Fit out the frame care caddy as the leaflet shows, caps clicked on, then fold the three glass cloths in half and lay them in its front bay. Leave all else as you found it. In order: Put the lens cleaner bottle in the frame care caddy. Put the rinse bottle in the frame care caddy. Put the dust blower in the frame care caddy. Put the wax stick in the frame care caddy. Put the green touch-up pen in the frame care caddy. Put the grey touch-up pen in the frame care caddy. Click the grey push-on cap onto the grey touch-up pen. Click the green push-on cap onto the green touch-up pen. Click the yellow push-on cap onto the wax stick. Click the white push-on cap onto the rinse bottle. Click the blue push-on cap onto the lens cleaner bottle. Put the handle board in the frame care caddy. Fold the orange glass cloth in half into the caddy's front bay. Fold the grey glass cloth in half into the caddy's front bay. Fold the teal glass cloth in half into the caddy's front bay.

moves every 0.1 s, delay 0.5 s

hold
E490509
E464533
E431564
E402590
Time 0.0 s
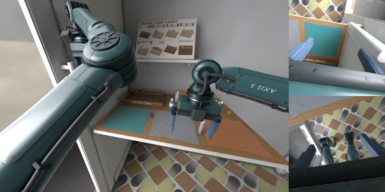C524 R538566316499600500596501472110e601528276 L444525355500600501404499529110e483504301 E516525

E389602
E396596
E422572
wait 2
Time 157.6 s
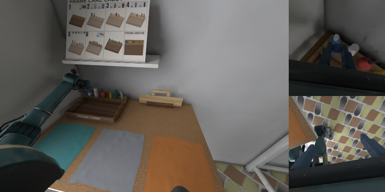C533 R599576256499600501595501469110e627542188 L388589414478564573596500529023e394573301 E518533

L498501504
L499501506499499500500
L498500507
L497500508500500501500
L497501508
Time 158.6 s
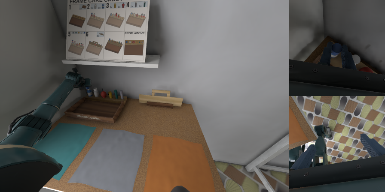C533 R599576256499600501595501469110e627542188 L386589420477564573596501529023e399571307 E518533

L500500500500499500500
hold
hold
hold
L500501500
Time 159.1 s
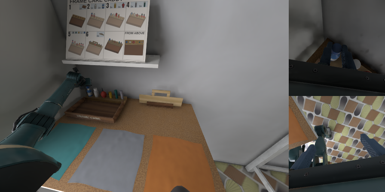C533 R599576256499600501595501469110e627542188 L385589422477564573596501529023e401570308 E518533

L500501500500501499500
L500503500
L499505500
L500506500
L500505500
L500504500
L500505500
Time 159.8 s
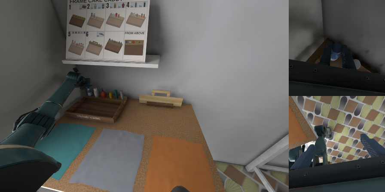C533 R599576256499600501595501469110e627542188 L385590422478564573596500529023e401570308 E518533

L500505500
L500505500
L500505500
L500507500
L500509500
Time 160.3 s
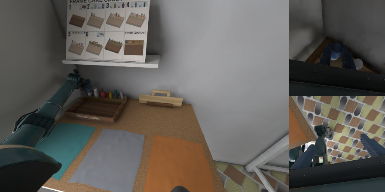C533 R599576256499600501595501469110e627542188 L385592422478564573596500529023e401571308 E518533

L500511500
L499501501500500500500
L499501501499500500500
hold
hold
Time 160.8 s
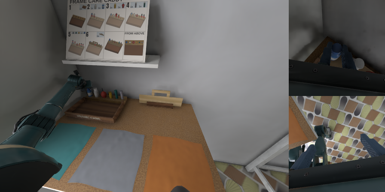C533 R599576256499600501595501469110e627542189 L385593422478563574596500529023e401572308 E518533

hold
hold
L500501500499500500511
hold
hold
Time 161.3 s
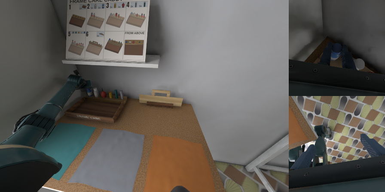C533 R599576256499600501595501469110e627542188 L385593422478564574596500529023e401572308 E518533

hold
hold
hold
L503499491
L506499482
